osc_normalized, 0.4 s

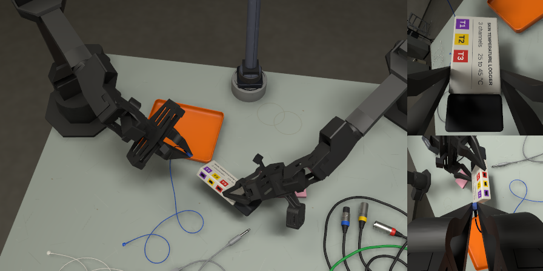R 324 -161 1002, 1 64 -77, 61 -61 -50, 6. L 369 -55 907, -4 -78 -62, -62 51 -60, 64. Camera 794 -102 1836, -52 -2 -85, 0 100 -2

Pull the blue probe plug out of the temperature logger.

[-0.495, -0.074, -0.141, -0.279, -0.334, 0.496, 0.95, -0.129, 0.005, -0.155, 0.282, 0.479, 0.341, -0.81]
